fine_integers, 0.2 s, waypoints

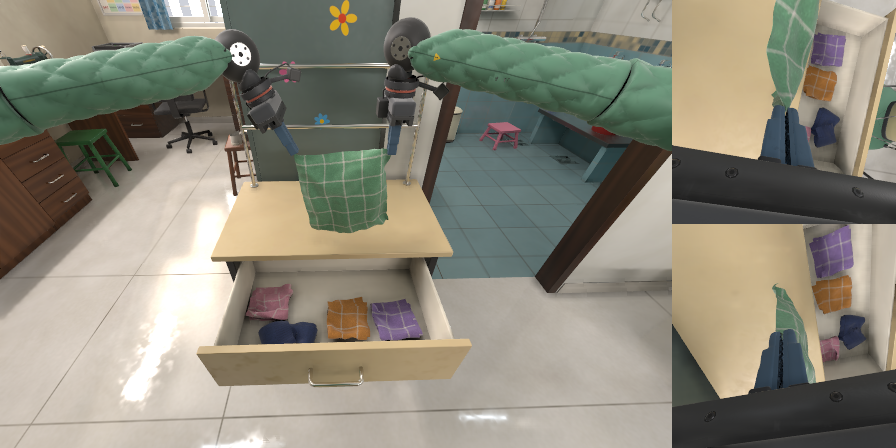R 771 -133 1087, 0 1 -100, -100 -3 0, 2. L 765 105 1089, 0 -43 -90, -100 -3 1, 2. Base. Head 0 39. Camera 149 1 1364, 77 0 -64, 0 -100 0
77095,-13295,108663,-22469,21887,83,174,76451,10519,108935,20084,-19386,4427,159,0,0,0,16,6804

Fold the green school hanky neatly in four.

80472,-13484,108492,-22488,21895,75,110,79843,10910,109368,20057,-19447,4511,421,-11,7,0,15,6799
